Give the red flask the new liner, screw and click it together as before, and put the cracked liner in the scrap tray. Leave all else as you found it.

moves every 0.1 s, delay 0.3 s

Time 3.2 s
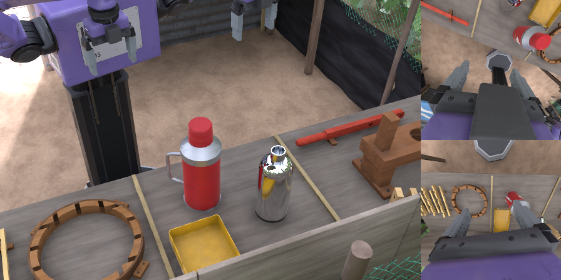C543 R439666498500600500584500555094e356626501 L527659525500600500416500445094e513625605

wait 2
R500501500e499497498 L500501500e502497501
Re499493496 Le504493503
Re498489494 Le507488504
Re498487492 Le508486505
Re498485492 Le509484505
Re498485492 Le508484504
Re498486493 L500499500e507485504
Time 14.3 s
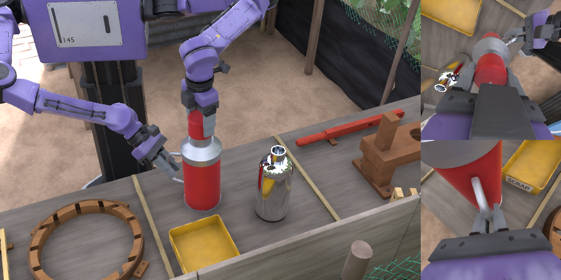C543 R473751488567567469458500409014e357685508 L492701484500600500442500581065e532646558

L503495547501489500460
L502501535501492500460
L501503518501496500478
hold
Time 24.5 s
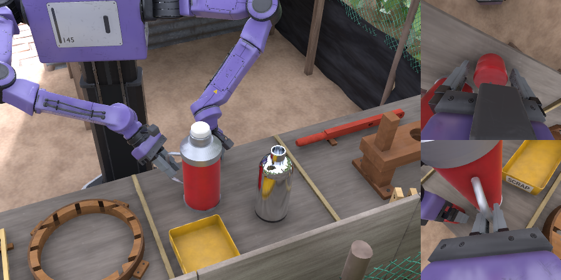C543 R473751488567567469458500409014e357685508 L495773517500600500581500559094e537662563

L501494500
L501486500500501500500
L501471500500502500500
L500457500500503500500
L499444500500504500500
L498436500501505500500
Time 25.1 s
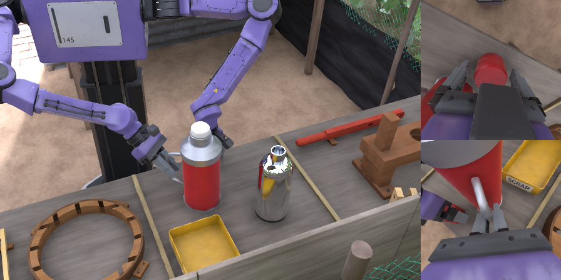C543 R473751488567567469458500409014e357685508 L495770517500600500581500559094e538662567

L498431498501505500500
L499429496501506500500
L500429494500506500500
L500429491500506500492
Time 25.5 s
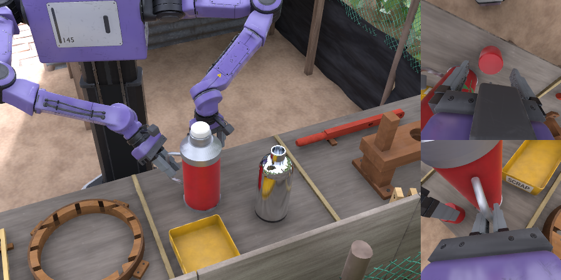C543 R473751488567567469458500409014e357685508 L495753517500600500583500555094e540673584

L500429488500506499500
L499430483501506499500
L498432477501506499500
L497436469501506500500
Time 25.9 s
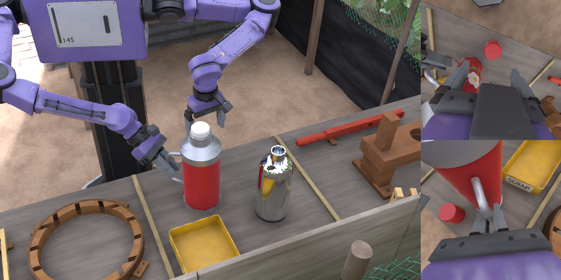C543 R473751488568567469458500409014e357685508 L495730515499600499587501550086e540674585

L496444460500507500500
L495453452500507501500
L495467447500507500500
L494480446500506500500
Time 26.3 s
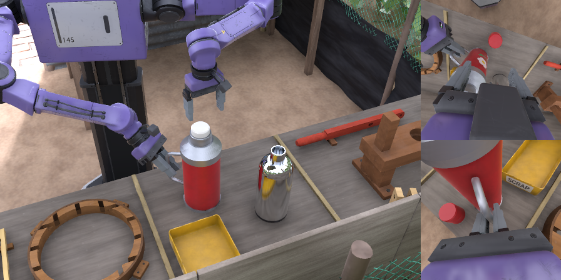C543 R473751488568567469458500409014e357685508 L494709507500600500590499544086e539657576

L495492454
L496499466499503501500
L498501480
hold
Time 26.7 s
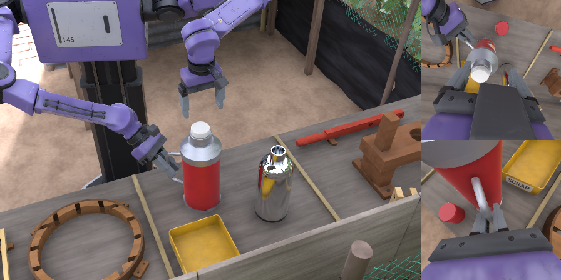C543 R473751488567567469458500409014e357685508 L493698491501600501593499537086e532641562

L500500497499500500500
hold
hold
L500505500
